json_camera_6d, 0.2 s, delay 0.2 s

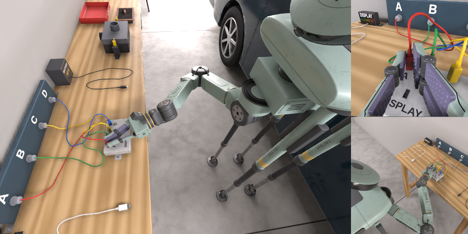R -244 91 650, -86 48 -18, -50 -72 48, 11. Base. Camera 1532, 4 -58 -81
{"arm": {"position": [-0.244, 0.091, 0.650], "rotation": [-0.100, -0.501, -0.860, -0.502, -0.721, 0.478], "gripper": 0.011}, "base": [0.000, 0.000, 0.000]}

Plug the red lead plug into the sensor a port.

{"arm": {"position": [-0.244, 0.090, 0.648], "rotation": [-0.102, -0.505, -0.857, -0.499, -0.720, 0.483], "gripper": 0.000}, "base": [0.000, 0.000, 0.000]}
